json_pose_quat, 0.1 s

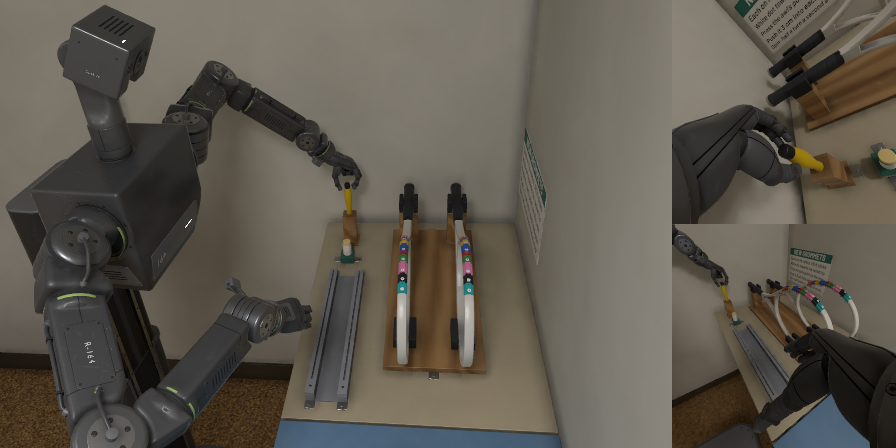R 316 -20 288, -44 41 -80, 74 67 -6, 81, tips 13 -10 103, 18 89 104, 3 90 105, -11 90 102, -24 88 86. L 308 648 198, 0 0 -100, -91 -42 0, 28, tips 13 -19 104, 20 -60 105, 5 -60 105, -8 -34 56, -18 -33 50. Base. Camera 683 -836 1097, -23 80 -56, 97 22 -8
{"right": {"position": [0.316, -0.020, 0.288], "rotation": [0.299, -0.391, -0.864, -0.102], "gripper": 0.081, "thumb": [0.013, -0.010, 0.103], "index": [0.018, 0.089, 0.104], "middle": [0.003, 0.090, 0.105], "ring": [-0.011, 0.090, 0.102], "little": [-0.024, 0.088, 0.086]}, "left": {"position": [0.308, 0.648, 0.198], "rotation": [0.001, 0.843, -0.537, 0.001], "gripper": 0.028, "thumb": [0.013, -0.019, 0.104], "index": [0.020, -0.060, 0.105], "middle": [0.005, -0.060, 0.105], "ring": [-0.008, -0.034, 0.056], "little": [-0.018, -0.033, 0.050]}, "base": [0.000, 0.000, 0.000]}

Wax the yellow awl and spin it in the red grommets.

{"left": {"gripper": 0.023, "thumb": [0.013, -0.023, 0.104], "index": [0.020, -0.057, 0.105], "middle": [0.005, -0.056, 0.105]}}
